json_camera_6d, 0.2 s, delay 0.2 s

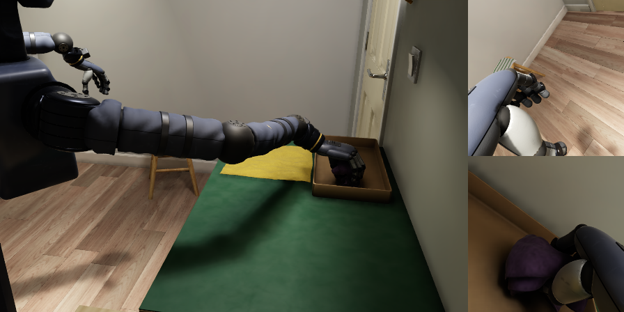R 332 61 1229, 36 89 29, 91 -26 -32, 8, tips 14 38 123, 22 60 125, 4 61 125, -13 56 122, -27 57 109. L -517 -235 1617, -1 92 39, -59 31 -74, 67, tips 15 -6 124, 21 -87 125, 4 -87 125, -13 -88 121, -28 -90 109. Base. Camera 1360, 1 -92 -39
{"right": {"position": [0.332, 0.061, 1.229], "rotation": [0.203, -0.378, 0.903, 0.912, -0.263, -0.315], "gripper": 0.008, "thumb": [0.014, 0.038, 0.123], "index": [0.022, 0.060, 0.125], "middle": [0.004, 0.061, 0.125], "ring": [-0.013, 0.056, 0.122], "little": [-0.027, 0.057, 0.109]}, "left": {"position": [-0.517, -0.235, 1.617], "rotation": [0.805, 0.236, -0.545, -0.594, 0.308, -0.743], "gripper": 0.067, "thumb": [0.015, -0.006, 0.124], "index": [0.021, -0.087, 0.125], "middle": [0.004, -0.087, 0.125], "ring": [-0.013, -0.088, 0.121], "little": [-0.028, -0.090, 0.109]}, "base": [0.000, 0.000, 0.000]}

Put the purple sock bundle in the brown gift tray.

{"right": {"position": [0.332, 0.058, 1.228], "rotation": [0.204, -0.378, 0.903, 0.912, -0.262, -0.316], "gripper": 0.018, "thumb": [0.015, 0.029, 0.124], "index": [0.021, 0.064, 0.125], "middle": [0.004, 0.065, 0.125], "ring": [-0.013, 0.064, 0.122], "little": [-0.027, 0.064, 0.109]}, "left": {"position": [-0.517, -0.235, 1.617], "rotation": [0.805, 0.236, -0.545, -0.594, 0.308, -0.743], "gripper": 0.066, "thumb": [0.015, -0.006, 0.124], "index": [0.021, -0.087, 0.125], "middle": [0.004, -0.087, 0.125], "ring": [-0.013, -0.088, 0.121], "little": [-0.028, -0.090, 0.109]}, "base": [0.000, 0.000, 0.001]}
